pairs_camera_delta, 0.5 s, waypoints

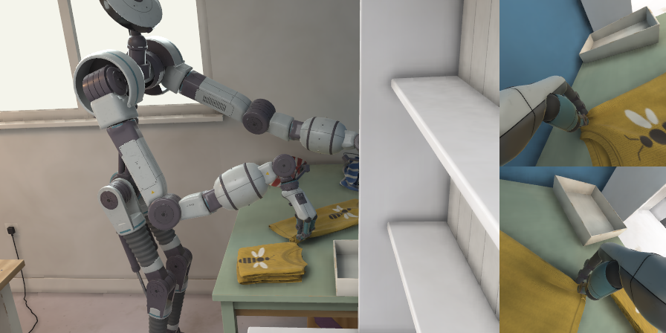R 184 235 1803, -5 84 54, 49 49 -72, 0, tips 21 52 153, 32 66 154, 6 64 154. L 505 153 1959, 8 94 32, -48 -25 84, 0, tips 23 -54 153, 29 -73 154, 7 -54 150. Base. Camera 1685, -7 -93 -35

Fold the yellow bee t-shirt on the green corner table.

R: position x=+8 y=+8 z=-5 rotation rx=+0.0 ry=-0.3 rz=-0.1 thumb thumb_x=+4 thumb_y=+31 thumb_z=-14 index index_x=-4 index_y=-19 index_z=-8 middle middle_x=+1 middle_y=-8 middle_z=-4 | L: position x=+6 y=+8 z=-3 rotation rx=-1.8 ry=+0.3 rz=-1.0 grip=+1 thumb thumb_x=+2 thumb_y=-28 thumb_z=-13 index index_x=+0 index_y=+20 index_z=-8 middle middle_x=+0 middle_y=+1 middle_z=-1 | base forward=+0 left=+0 turn_left=+0.0
